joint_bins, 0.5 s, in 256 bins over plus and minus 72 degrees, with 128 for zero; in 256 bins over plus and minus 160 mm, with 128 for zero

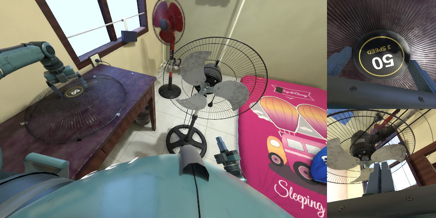R joints -7 26 -24 68 13 49 -52, 449 -237 661, 91 37 20, -1 51 -86, 3. L joints 96 66 -108 52 100 -82 -145, 478 599 858, 0 0 -100, 76 -65 0, 110. Torso joints 321. Base. Head 11 49. Camera 105 15 1246, 65 13 -75, 20 -98 0

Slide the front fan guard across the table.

128 128 128 128 128 128 128 14 127 127 128 127 128 128 128 162 128 128 128 128 128 128
